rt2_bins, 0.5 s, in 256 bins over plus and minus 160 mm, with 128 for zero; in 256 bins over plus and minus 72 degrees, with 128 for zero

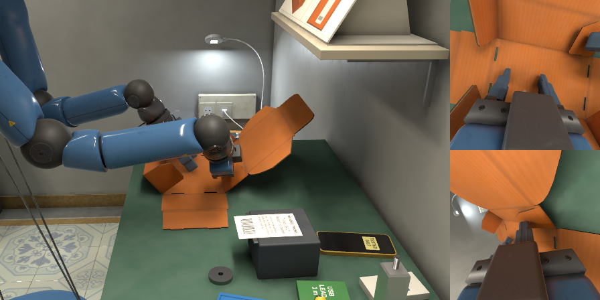R 642 -31 48, 20 70 -69, 2 -70 -71, 0. L 552 81 20, 57 1 -82, 2 -100 0, 60. Base. Camera 562 -1062 542, 7 92 -40, 100 -7 1

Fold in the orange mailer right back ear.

0 123 123 134 128 128 128 255 128 128 128 128 128 128 93 128 128 128
